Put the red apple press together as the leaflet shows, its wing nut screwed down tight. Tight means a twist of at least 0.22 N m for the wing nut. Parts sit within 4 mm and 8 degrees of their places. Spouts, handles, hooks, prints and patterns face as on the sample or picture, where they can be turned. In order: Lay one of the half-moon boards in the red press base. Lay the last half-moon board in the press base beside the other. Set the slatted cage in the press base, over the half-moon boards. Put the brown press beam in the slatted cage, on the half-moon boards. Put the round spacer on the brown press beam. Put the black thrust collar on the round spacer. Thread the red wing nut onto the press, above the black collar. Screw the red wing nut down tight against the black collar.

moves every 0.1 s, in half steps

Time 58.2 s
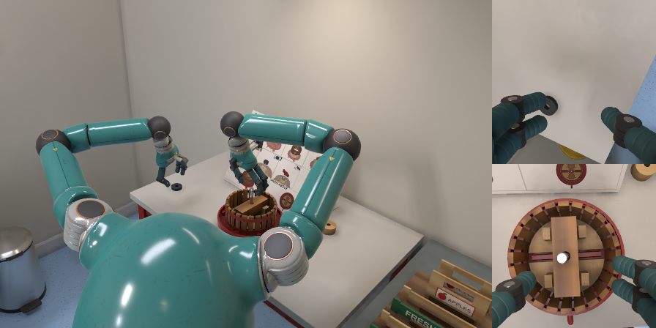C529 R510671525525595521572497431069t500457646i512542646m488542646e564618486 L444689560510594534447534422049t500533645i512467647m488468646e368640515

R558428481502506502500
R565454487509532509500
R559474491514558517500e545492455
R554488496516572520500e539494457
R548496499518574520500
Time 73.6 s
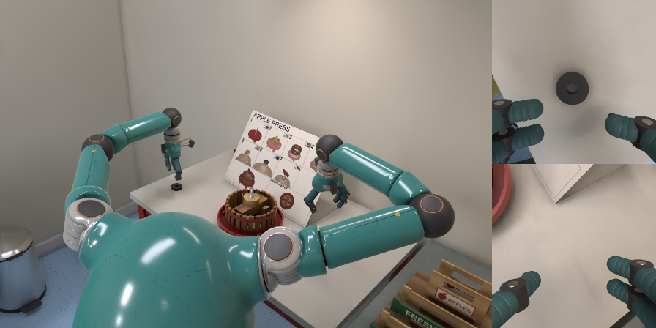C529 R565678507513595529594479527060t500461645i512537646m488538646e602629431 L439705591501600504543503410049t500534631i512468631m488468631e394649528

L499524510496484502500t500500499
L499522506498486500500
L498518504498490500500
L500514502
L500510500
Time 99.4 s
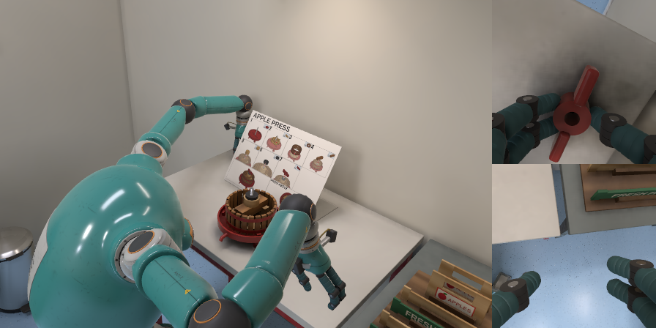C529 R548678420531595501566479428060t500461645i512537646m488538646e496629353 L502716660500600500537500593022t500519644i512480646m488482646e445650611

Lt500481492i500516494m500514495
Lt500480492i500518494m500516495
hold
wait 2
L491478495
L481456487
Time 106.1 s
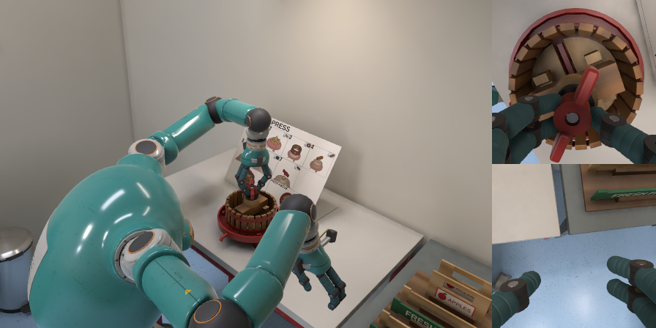C529 R548678420531595501566479428060t500461645i512537646m488538646e496630353 L511679531497600499597503525021t500520645i512481646m488483646e477640595

L499502497500612500500e501486496
L499502497500612500500e503494497
L498502499499612502500
L498502499499608502500e510516495
L498502499500586500500
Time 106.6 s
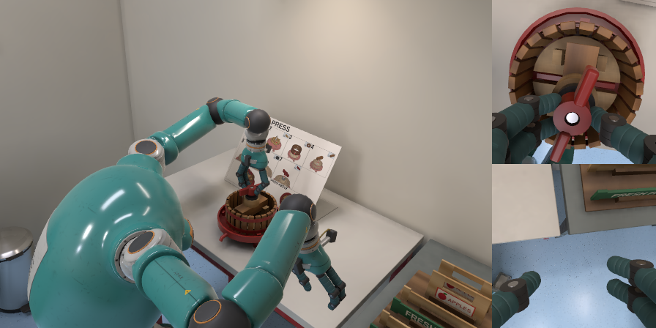C529 R548677420531595501566479428060t500461645i512537646m488538646e496630353 L510680531498600502572503431021t500520645i512481646m488483646e478641594

L498502499500560500500
L498502499500532500500
hold
L500500500500502500500
hold
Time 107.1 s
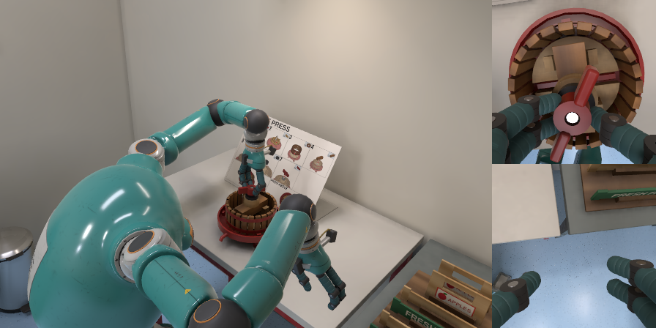C529 R548678420531595501566479428060t500461645i512537646m488538646e496629353 L510680531499600503556503418021t500520645i512481646m488482646e479642593

hold
Lt500487496i500512496m500510497
Lt500495499i500504499m500503499
L501498498500498500500t500501500i500499500m500499500
L501496498500496500500t500502500i500498500m500498500
L500486500500492500500t500503500i500497500m500497500
L500474500500488500500t500504500i500497500m500497500
L500468500500480500500t500507500i500492500m500491500
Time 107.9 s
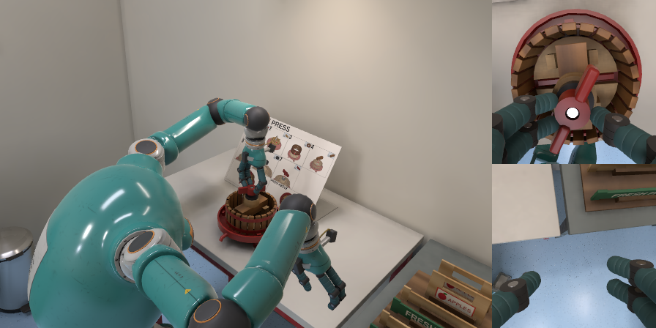C529 R548678420531595501566479428060t500461645i512537646m488538646e496629353 L510677531499600502561503421029t500523645i512477647m488479646e479641593

L500470500502464501500i500494500m500492500e498474495
Re500502500 L502482501500432500500e488464498
L502494501500404500500t500502500m500498500e478458503
L501500503500388500500
L501496503501386498500e481476506
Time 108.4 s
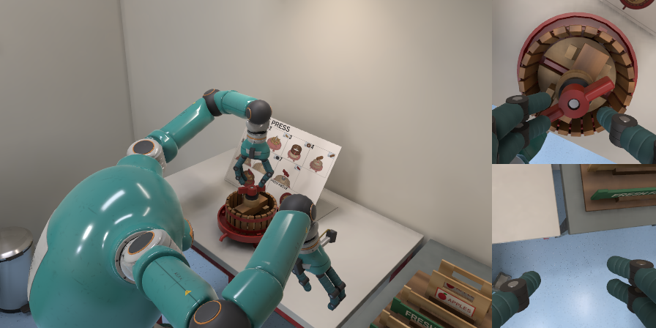C529 R548678420531595501566479428060t500461645i512537646m488538646e496630353 L511672531497600501597503478041t500529645i512471647m488471646e476632593

L501502503501386498500
L501502503501386498500
L499500502501388498500e484482503
L499500502501386498500
L499500502501386498500e482480504
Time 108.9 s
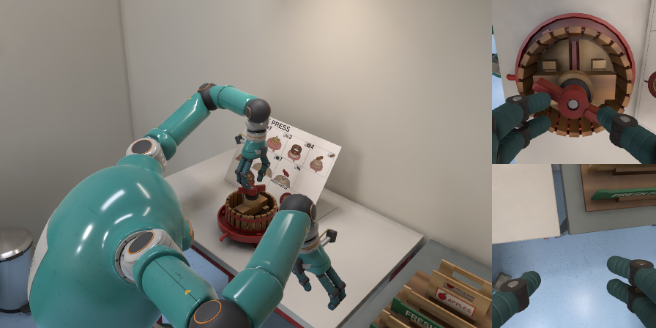C529 R548678420531595501566479428060t500461645i512537646m488538646e496630353 L511673531498600499567502574041t500530645i512471647m488471646e472628594

L497500501501386498500
L497500501501388498500
L497500501500386500500e488482498
L499498502500386500500
L498500499500386500500
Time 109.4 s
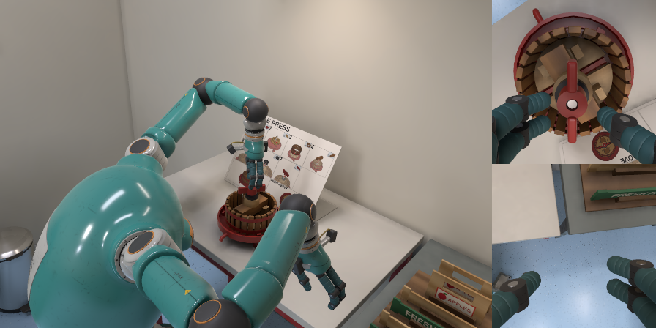C529 R548678420531595501566479428060t500461645i512537646m488538646e496630353 L510672532500600498468502595041t500530645i512471647m488471646e468623594

L498500499500386500500
L498500499502386501500
L498500499502386501500
L499500497500386500500e492480493
L499500497501386498500
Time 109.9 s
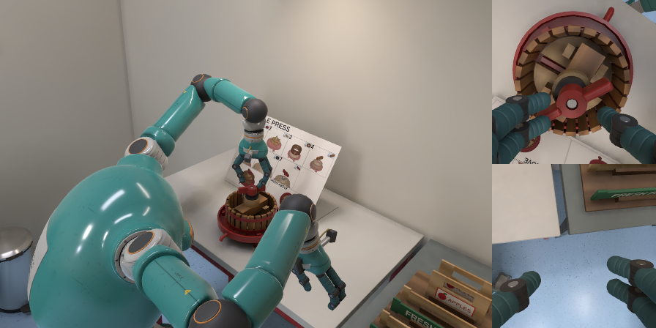C529 R548678420531595501566479428060t500461645i512537646m488538646e496630353 L510673531501600500402501519041t500530645i512471647m488471646e466619593

L501500498501386498500
L501500498500388500500
L501500498500386500500e493480491
L501500498500384500500
L501500498500386500500
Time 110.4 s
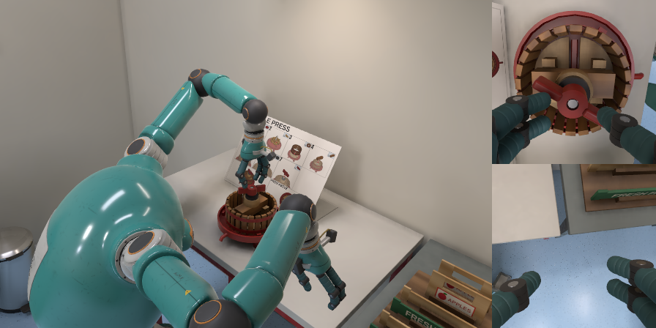C529 R548678420531595501566479428060t500461645i512537646m488538646e496630353 L510673531500600501436501423041t500530645i512471647m488471646e465614590

L502500501500386500500e492482493
L502502501500392500500
L500512500499418497500
L500524500501448498500t500496500i500505500m500504500
L500528500500476500500t500489500i500511500m500511500
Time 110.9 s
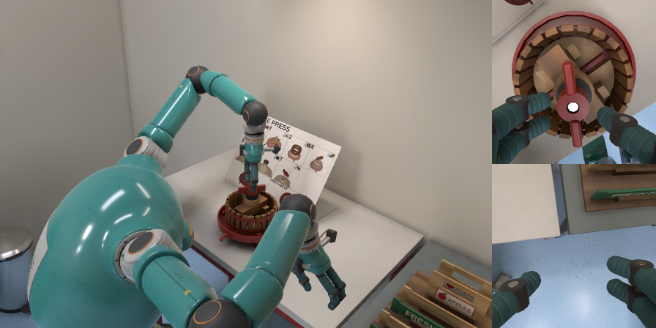C529 R548678420531595501566479428060t500461645i512537646m488538646e496630353 L510675531500600500514500401040t500529645i512472647m488472646e464612589

L500526500t500495499i500505499m500504499
L500516500t500499500i500503500m500502500
L499508502500500500500t500500501i500502500m500502500
L500504500t500490498i500508498m500507499
L500502500500504500500t500481493i500514495m500514496
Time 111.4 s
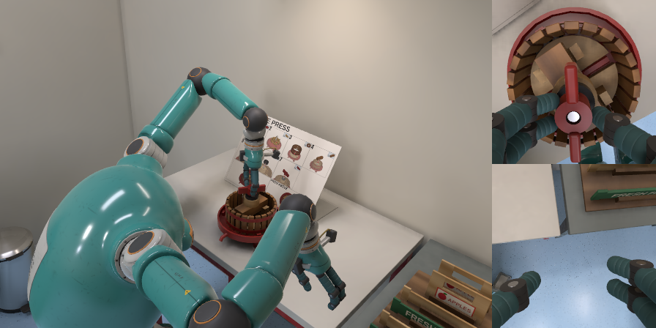C529 R548678420531595501566479428060t500461645i512537646m488538646e496630353 L510679531500600500517500401026t500522645i512480647m488480646e465613590

L500502500500522500500t500477490i500518493m500516494e498496499
L500500500500544500500t500480491i500517494m500513495
L500500500500574500500t500480492
L499500502500600500500t500481492m500512496
L499500502500612500500e505518508
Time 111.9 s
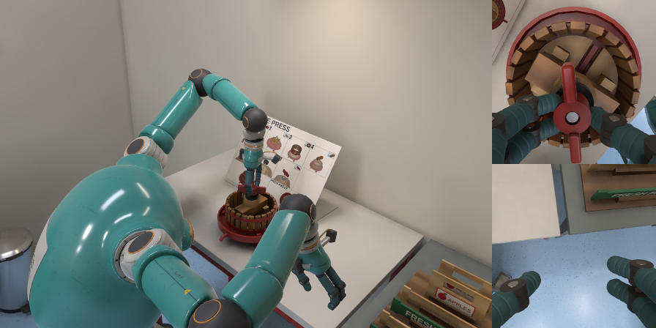C529 R548678420531595501566479428060t500461645i512537646m488538646e496630353 L510679531500600500465500406021t500520644i512481646m488483645e466615591

L500500500499614502500
L500500500499614502500t500482493e506516506
L500500500499614502500
L500500500500614500500e504514506
L500500500499614502500
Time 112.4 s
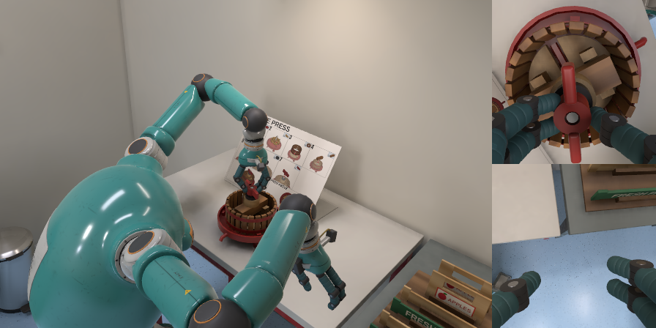C529 R548678420531595501566479428060t500461645i512537646m488538646e496630353 L510679531500600500401500485021t500520645i512481646m488482645e467620592

L498500499499614502500
L498500499499614502500e505512504
L498500499499614502500t500483494i500516495m500511497
L498500499499614502500
L498500499499616502500i500515495
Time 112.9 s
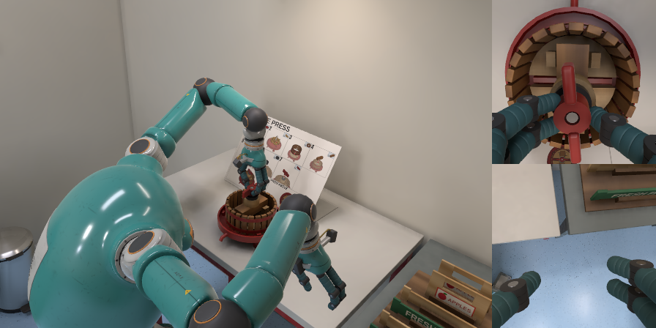C529 R548678420531595501566479428060t500461645i512537646m488538646e496630353 L510679531500600500430500572022t500520645i512480646m488482646e469624594

L498500499500614500500t500484494m500511496e506512502
L498500499502614501500t500485494i500514495m500510496
L498500499502614501500t500486495m500509497
L498500499501616503500i500513496e511516500
L498500499501616503500t500486495m500508497
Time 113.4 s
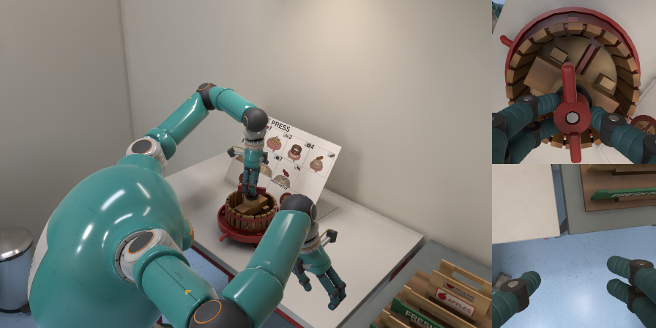C529 R548678420531595501566479428060t500461645i512537646m488538646e496630353 L511679531500600500539500592022t500520645i512480646m488482646e471628595

L498500499499614502500t500487495e505514504
L497500501499612502500
L497500501500614500500i500512496
L497500501502614501500e508516501
L497500501502614501500
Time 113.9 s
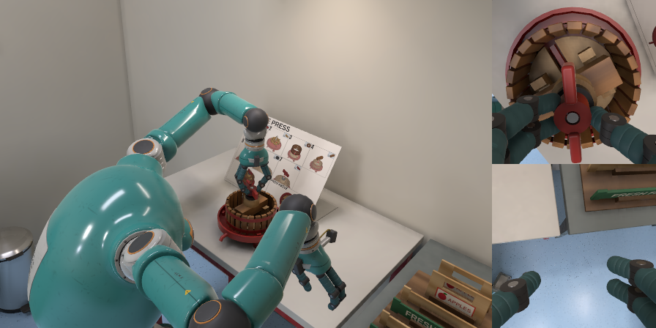C529 R548678420531595501566479428060t500461645i512537646m488538646e496630353 L511680531500600500599500511022t500520645i512480646m488482646e473633595

L499500502502614501500e506512500
L499500502499614502500
L499500502499610502500
L499500502500588500500
L500500500500562500500e502504501
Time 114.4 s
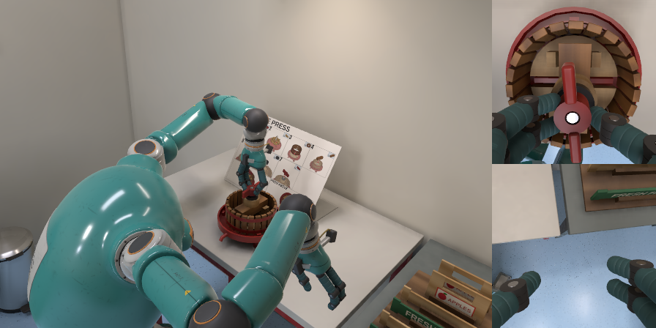C529 R548678420531595501566479428060t500461645i512537646m488538646e496630353 L510680531500600500564500423022t500520645i512480646m488482646e475638595

L500500500500532500500
hold
hold
L502500501502500501500
hold
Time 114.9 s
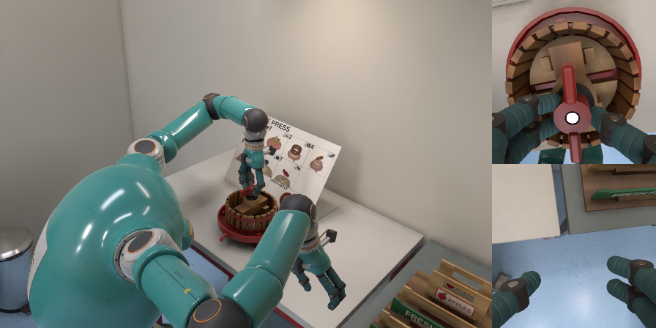C529 R548678420531595501566479428060t500461645i512537646m488538646e496629353 L510680531500600500553500415022t500520645i512480646m488482646e475637595

hold
Lt500490496i500510497m500506498
L499498502t500497499i500503499m500502499
L499498502500498500500t500501500i500499500m500499500
L502496501500496500500t500502500i500498500m500498500
L502486501500494500500t500503500i500496500m500497500
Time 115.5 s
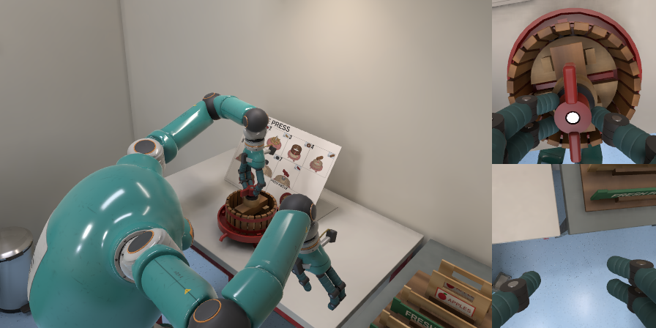C529 R548678420531595501566479428060t500461645i512537646m488538646e496629353 L510679531500600500554500416027t500523646i512479647m488480646e475637595

L500476500500490500500t500503500i500496500m500496500
L500470500500478500500t500507500i500493500m500492500
L500472500500462500500m500493501
L500482500501432498500t500504500
L502494501501400498500m500497501e490478498
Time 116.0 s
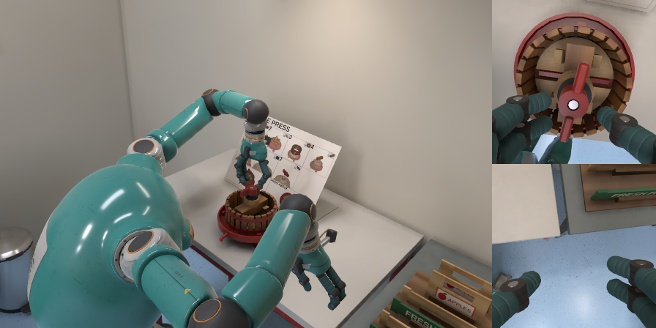C529 R548678420531595501566479428060t500461645i512537646m488538646e496629353 L510673531500600500583500445041t500530646i512472647m488472647e475633594

L502500501500386500500
L501500503500382500500m500499500
L501500503501382498500e487480502
L499500502501384498500
L499500502500384500500e487480500
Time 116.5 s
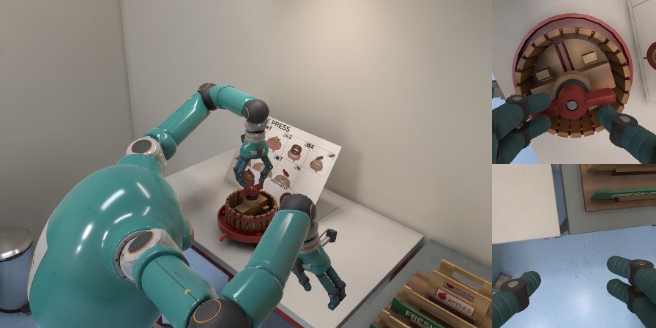C529 R548678420531595501566479428060t500461645i512537646m488538646e496629353 L511673531500600500588500548042t500530646i512471647m488471647e472628594

L499500502500382500500
L500500500501382498500
L498500499501384498500e488480498
L497500501500382500500
L497500501500382500500
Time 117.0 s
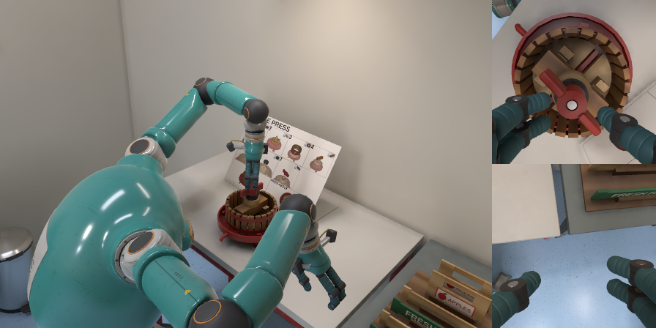C529 R548678420531595501566479428060t500461645i512537646m488538646e496630353 L510673532500600500497500600042t500530646i512471647m488471647e469623593

L500500500501382498500e487482500
L500502500501386498500
L498512499500414500500
L498524499500448500500t500496500i500504500m500504500
L500528500500476500500t500489500i500511500m500511500
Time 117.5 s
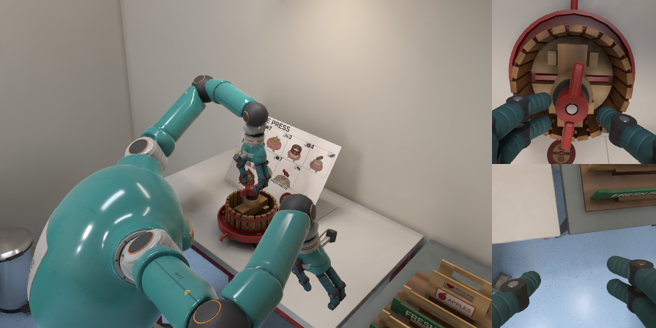C529 R548678420531595501566479428060t500461645i512537646m488538646e496630353 L510675531500600500430500571041t500529646i512472647m488472647e468621593

L500526500t500494499i500504499m500505499
L500518500t500498500i500502500m500502500
L500508500t500498500i500501500m500501500
L500504500t500489497i500509498m500509498
L500502500500504500500t500480492i500515495m500516495
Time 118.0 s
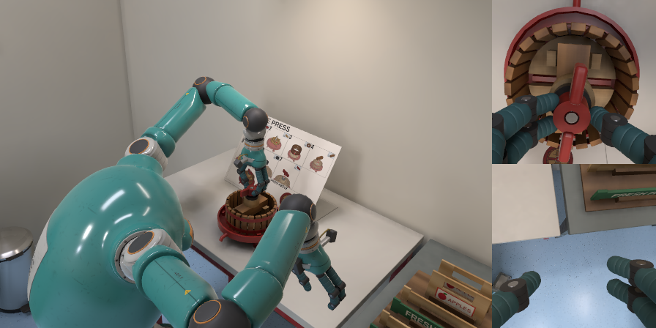C529 R548678420531595501566479428060t500461645i512537646m488538646e496630353 L510680532500600500428500569024t500520645i512480646m488480646e468622593

L500502500500522500500t500499500i500501500m500501500e497498501
L500500500500544500500t500491497i500506498m500506498
L500500500500576500500t500483494i500512497m500513496
L502502501499600502500t500479491i500516495m500516494e508514503
L502500501499612502500i500515495
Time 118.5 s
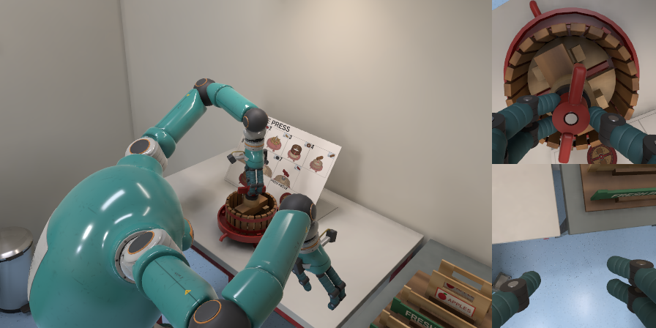C529 R548678420531595501566479428060t500461645i512537646m488538646e496630353 L510680532500600500482500598022t500519645i512481646m488480646e469624594

L502500501500614500500t500481492m500516495
L500500500500614500500t500482493i500513496m500515495e506512502
L500500500500614500500t500483493
L501500498499616502500m500514495
L500500500499616502500t500484494i500512496e508516503
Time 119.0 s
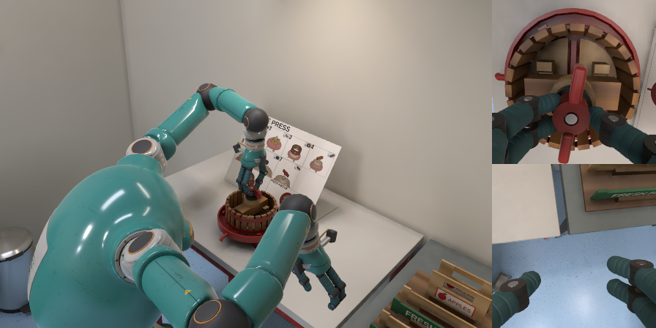C529 R548678420531595501566479428060t500461645i512537646m488538646e496630353 L511680531500600500570500571022t500519645i512481646m488480646e471629595

L500500500500616500500
L498500499500614500500m500513496
L498500499500614500500e506514502
L500500500500614500500
L498500499502614501500
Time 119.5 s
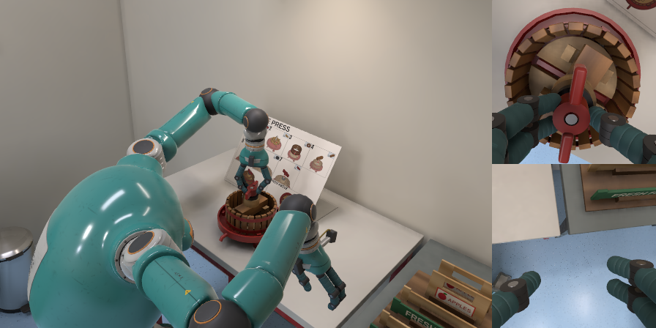C529 R548678420531595501566479428060t500461645i512537646m488538646e496630353 L511680531500600500593500462022t500520645i512481646m488480646e473633595

L497500501502610501500t500485494i500511496e506512500
L499502502499588502500m500512496
L499500502499562502500
L499500502500532500500i500510497
L499500502500512500500
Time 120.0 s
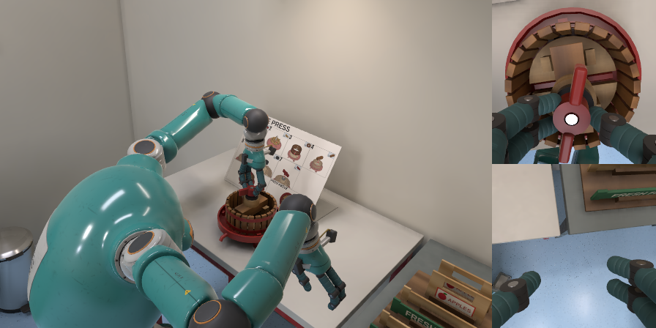C529 R548678420531595501566479428060t500461645i512537646m488538646e496630353 L511680531500600500555500417022t500520645i512481646m488480646e475636595

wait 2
Lt500488496i500508498m500509498
L499498502t500496499i500503499m500503499
L499496502502496501500t500501500i500499500m500499500
L501494503501494498500t500502500i500498500m500498500
L502486501501492498500t500502500i500496500m500497500
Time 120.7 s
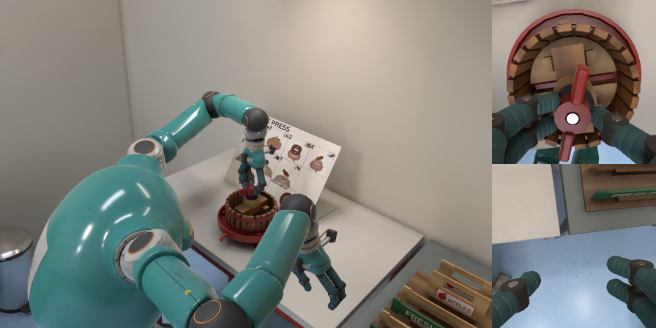C529 R548678420531595501566479428060t500461645i512537646m488538646e496630353 L511679531500600500557500418027t500523646i512479646m488478647e475636595

L500476500500490500500t500503500i500495500m500496500
L500472500500480500500t500507500i500493500m500493500
L500474500500462500500i500494500
L500484500500432500500e490476498
L500494500500406500500e490478498
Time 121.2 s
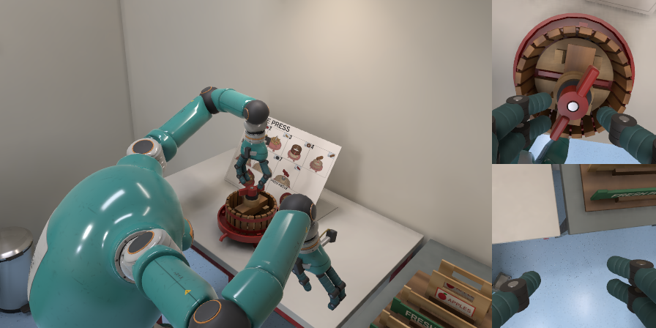C529 R548678420531595501566479428060t500461645i512537646m488538646e496630353 L511673531500600500585500447041t500530646i512472646m488472647e474631594

L500498500500394500500
L499500502500390500500e490482498
L499500502501388498500
L499500502501390498500
L500502500500390500500e490482498
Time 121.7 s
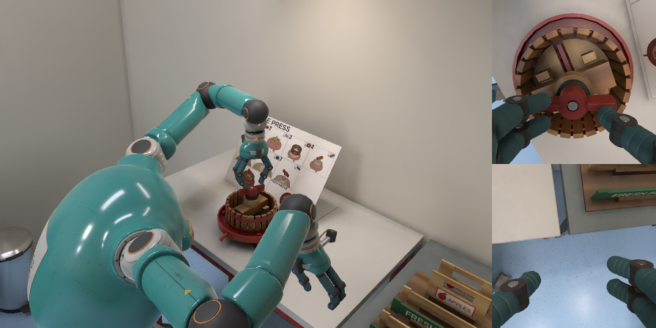C529 R548678420531595501566479428060t500461645i512537646m488538646e496630353 L511673531500600500594500535042t500530646i512471646m488471647e471627594

L500500500500390500500
L499498502500390500500
L499500502501390498500e490484498
L500500500501390498500
L498500499500390500500e491482497
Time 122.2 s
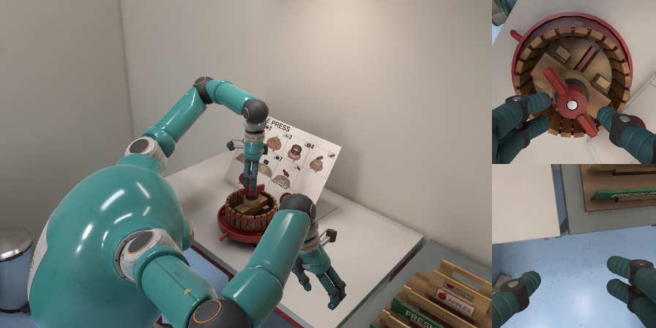C529 R548678420531595501566479428060t500461645i512537646m488538646e496629353 L510673531500600500518500598042t500530646i512471646m488471647e469622593

L498500499500388500500
L498502499500394500500
L498514499500420500500e494492498
L499524502500450500500t500495500i500504500m500504500e496496501
L500526500501476498500t500489500i500511500m500511500
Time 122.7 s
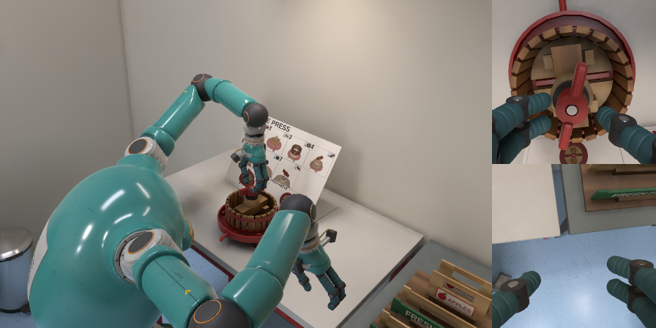C529 R548677420531595501566479428060t500461645i512537646m488538646e496630353 L510676531500600500440500580038t500527646i512473646m488473647e467619592

L500524500t500494498i500504499m500505499
L500518500t500497500i500502500m500502500
L500510500t500498500i500501500m500501500
Lt500489497i500508498m500509498
L500502500500504500500t500481493i500515496m500515496
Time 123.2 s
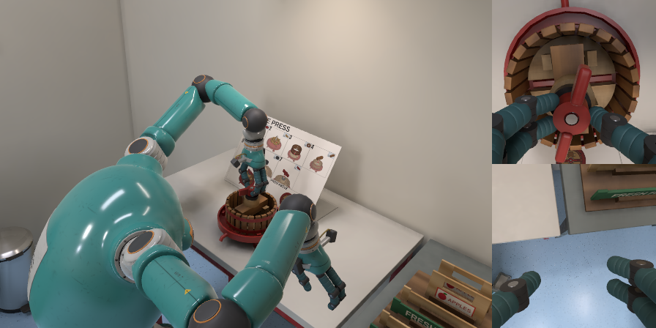C529 R548678420531595501566479428060t500461645i512537646m488538646e496629353 L510680531500600500439500579023t500520645i512480646m488479646e468621593

L500502500500520500500t500478490i500517494m500518493
L500500500499542502500t500480491i500515495m500517494
L502500501499572502500
L502500501500596500500t500481492i500513496m500516495e506512502
L500500500500606500500m500515495
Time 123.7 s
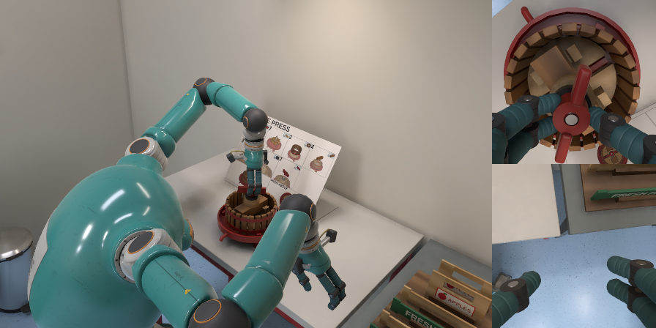C529 R548678420531595501566479428060t500461645i512537646m488538646e496629353 L510680532500600500494500600022t500519644i512481646m488480646e468623594

L501500498500608500500t500482493
L501500498499608502500e508512501
L501500498499608502500
L501500498500610500500t500483493i500512496m500514495
L501500498500610500500i500511496e506512502
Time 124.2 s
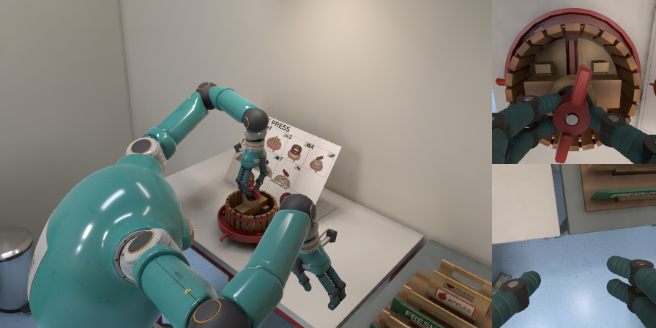C529 R548678420531595501566479428060t500461645i512537646m488538646e496629353 L511680531500600500582500558022t500519645i512481646m488480646e471628594

L501500498500608500500m500513496
L501500498500608500500t500484494
L499500497500610500500e509514499
L498500499500608500500
L498500499500608500500
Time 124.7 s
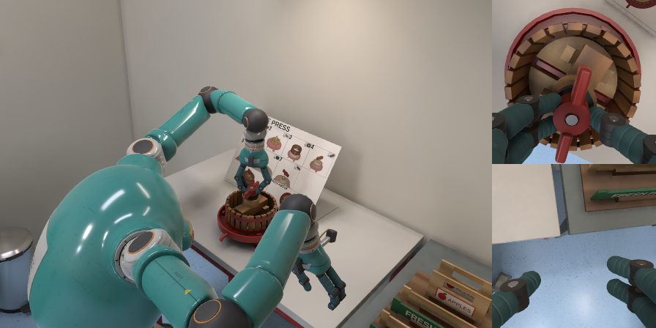C529 R548678420531595501566479428060t500461645i512537646m488538646e496630353 L511680531500600500592500462022t500520645i512481646m488480646e472631595

L498500499502604501500e509514499
L498500499502584501500i500510497
L500500500500558500500
L500500500499530502500
hold
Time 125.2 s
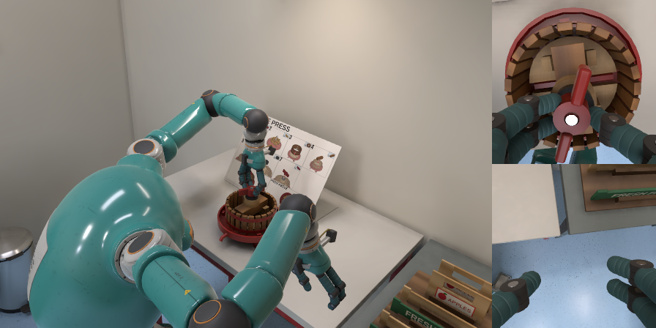C529 R548678420531595501566479428060t500461645i512537646m488538646e496630353 L511680531500600500557500418022t500519645i512481646m488480646e474634595

L500500500500502500500
hold
Lt500489496i500508498m500509497
Lt500496499i500503499m500503499
L499498502t500501500i500499500m500499500
L499498502500498500500t500502500i500498500m500498500
L500496500500496500500t500503500i500497500m500497500
L500486500500492500500t500503500i500496500m500496500
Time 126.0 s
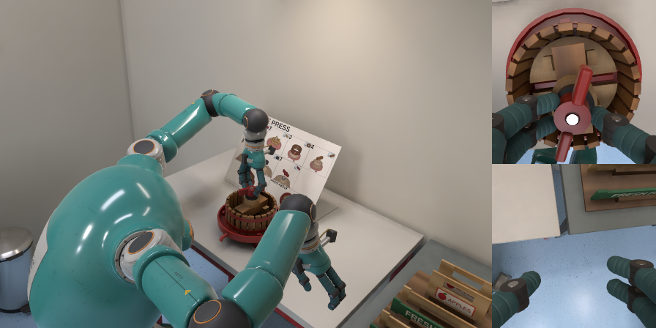C529 R548678420531595501566479428060t500461645i512537646m488538646e496630353 L511680531500600500558500419027t500522645i512479646m488478646e474634595

L500476500500490500500t500507500i500493500m500494500e494482498
L500472500500480500500i500494500
L500474500500464500500t500505500i500495500m500496500
L502484501500432500500
L502494501500402500500e490480498
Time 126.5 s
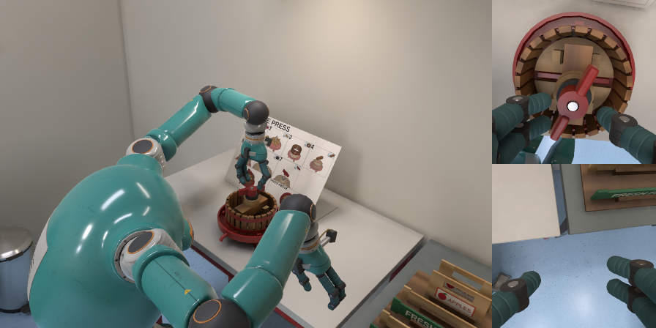C529 R548678420531595501566479428060t500461645i512537646m488538646e496629353 L511673531500600500581500441041t500530645i512472646m488471647e473630594

L499500502500388500500
L499500502501384498500
L500500500501384498500e491480497
L500500500500386500500
L499498502500386500500
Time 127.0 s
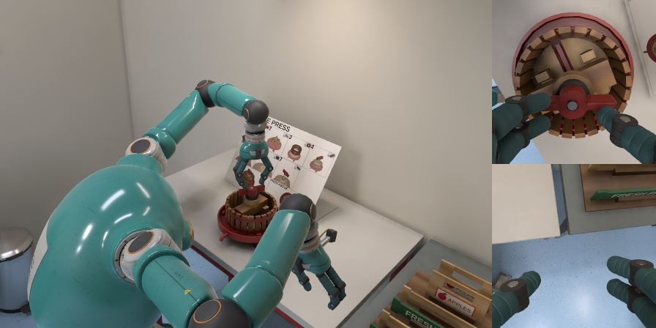C529 R548678420531595501566479428060t500461645i512537646m488538646e496629353 L511673531500600500591500542042t500530645i512471646m488471647e470625593

L499500502500386500500e491482497
L499500502500386500500
L497500501501384498500
L497500501500384500500e489482496
L498500499500386500500
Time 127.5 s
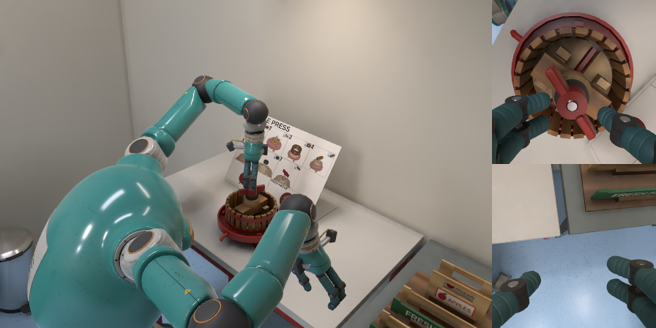C529 R548678420531595501566479428060t500461645i512537646m488538646e496630353 L510673532500600500507500600042t500530645i512471646m488471647e467620593

L499500497500386500500
L498500499501386498500e489480494
L500500500501386498500
L498498499500386500500
L499500497500386500500e492482493
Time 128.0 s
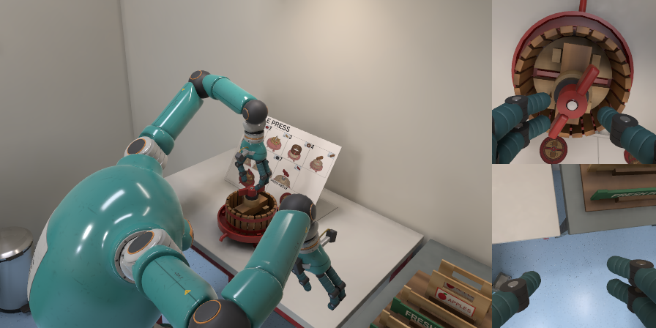C529 R548678420531595501566479428060t500461645i512537646m488538646e496630353 L510673531500600500416500554042t500530645i512471646m488471647e465616591

L501500498500386500500
L501500498500384500500
L501500498501384498500e491478490
L500500500501386498500
L500500500500386500500e497494497
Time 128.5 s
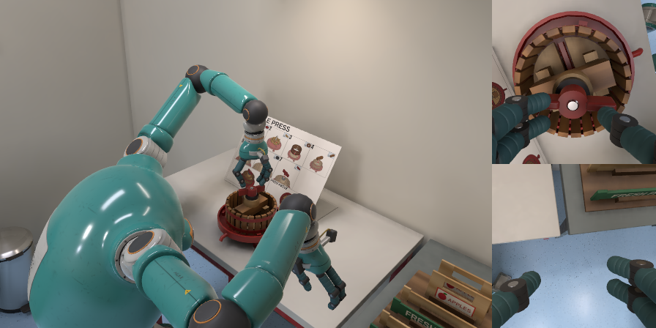C529 R548677420531595501566479428060t500461645i512537646m488538646e496630353 L510673531500600500412500452042t500530645i512471646m488471647e463611589

L500500500500386500500
L503500499501386498500e503500499
L501500498501386498500
L500504500500390500500
L500512500500416500500
